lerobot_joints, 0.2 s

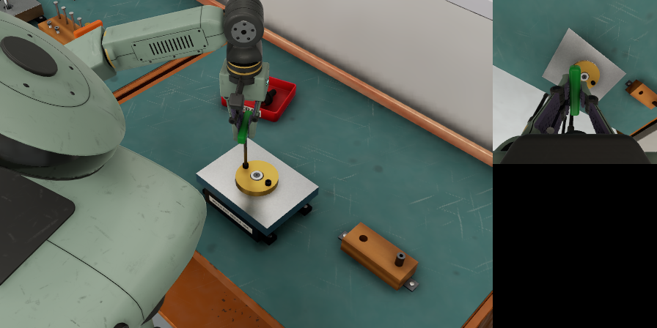R joints -64 108 64 116 62 104 101, 603 6 195, -1 0 -100, 33 -94 0, 14. Torso joints 575. Base. Camera -151 -450 1006, 60 36 -72, 51 -86 -1
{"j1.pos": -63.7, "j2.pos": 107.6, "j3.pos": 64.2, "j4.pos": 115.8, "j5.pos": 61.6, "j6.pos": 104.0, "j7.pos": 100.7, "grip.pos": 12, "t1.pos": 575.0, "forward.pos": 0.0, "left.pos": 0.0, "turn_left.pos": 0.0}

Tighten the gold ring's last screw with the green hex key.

{"j1.pos": -63.5, "j2.pos": 107.5, "j3.pos": 64.2, "j4.pos": 115.9, "j5.pos": 61.8, "j6.pos": 104.3, "j7.pos": 128.9, "grip.pos": 0, "t1.pos": 574.5, "forward.pos": 0.1, "left.pos": 0.0, "turn_left.pos": 0.0}
